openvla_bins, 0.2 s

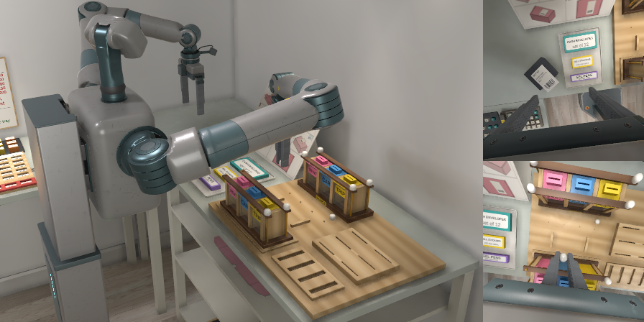R 131 1 1872, 2 90 45, 47 39 -80, 18. L -178 -204 2143, 1 90 44, 46 39 -80, 128. Base. Camera 1040, -1 -89 -45

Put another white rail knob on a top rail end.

93 124 145 128 128 128 0 128 128 128 128 128 128 255 128 128 128
